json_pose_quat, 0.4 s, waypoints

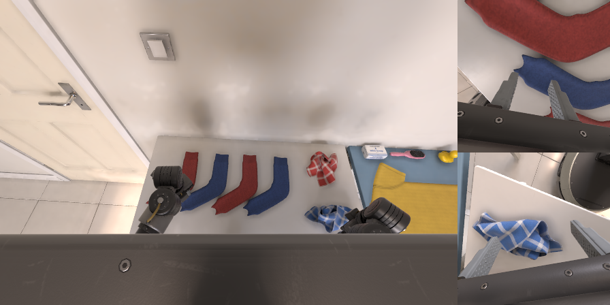R 237 -414 861, 0 0 -100, -51 86 0, 110. L 358 184 832, 0 0 -100, 71 -70 0, 48. Base. Head 0 60. Camera 117 -1 1609, 50 0 -87, 0 -100 0
{"right": {"position": [0.237, -0.414, 0.861], "rotation": [0.002, -0.263, 0.965, 0.001], "gripper": 0.110}, "left": {"position": [0.358, 0.184, 0.832], "rotation": [0.000, 0.922, 0.386, 0.001], "gripper": 0.048}, "base": [0.000, 0.000, 0.000], "head": [0.000, 1.046]}

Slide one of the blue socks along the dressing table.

{"right": {"position": [0.235, -0.421, 0.862], "rotation": [0.001, -0.265, 0.964, -0.001]}, "left": {"position": [0.356, 0.179, 0.832], "rotation": [0.001, 0.920, 0.393, 0.001], "gripper": 0.045}}
